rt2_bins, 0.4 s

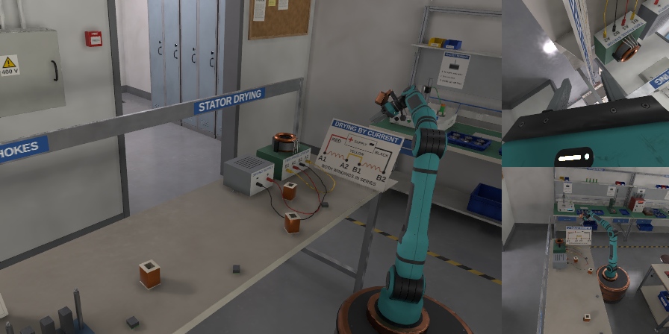R 657 -430 304, 58 43 -69, -19 90 40, 56. Base. Camera -643 1427 949, 72 -57 -40, -60 -80 6

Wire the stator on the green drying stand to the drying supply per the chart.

0 136 141 107 137 135 130 158 128 128 128
